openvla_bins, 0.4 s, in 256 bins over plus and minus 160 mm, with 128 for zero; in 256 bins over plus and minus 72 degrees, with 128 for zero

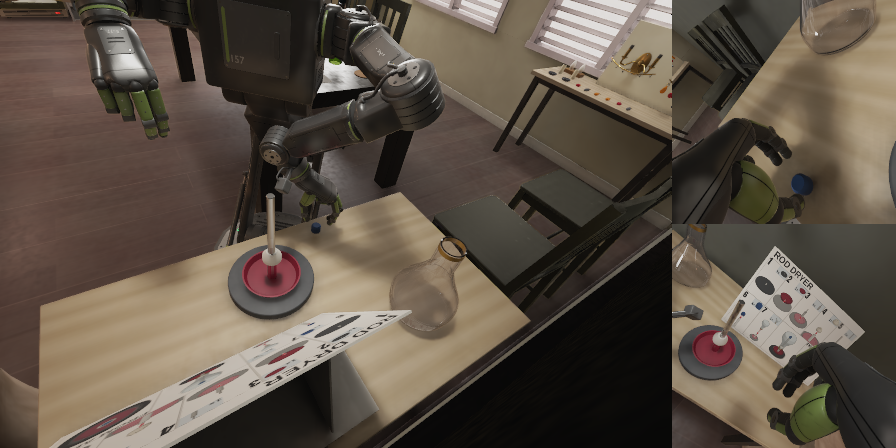R -298 -162 510, -14 69 71, 54 66 -52, 19, tips 15 30 124, 24 64 125, 6 64 125, -10 40 66, -21 39 59. L -45 -15 808, -13 69 71, -99 -6 -13, 42, tips 15 -19 124, 23 -76 125, 6 -76 125, -10 -40 66, -22 -39 59. Base. Camera 1379, 13 -69 -71

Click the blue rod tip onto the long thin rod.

128 128 128 128 128 128 53 128 128 128 128 128 128 128 128 128 128 128 128 128 128 128 125 133 133 128 128 128 110 128 130 129 128 128 128 128 128 128 128 128 128 128 128 128 128 128 128
